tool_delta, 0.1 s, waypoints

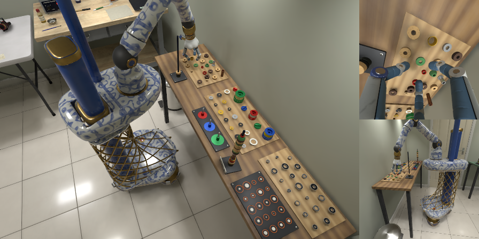R 80 899 1165, 16 99 4, 95 -17 26, 46, tips 0 -31 147, 27 16 147, -27 15 146. Base. Camera 1760, -1 81 59, 100 1 0

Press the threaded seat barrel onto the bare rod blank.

R478577501513505469501t500500500i500500500m500500500 B500500500
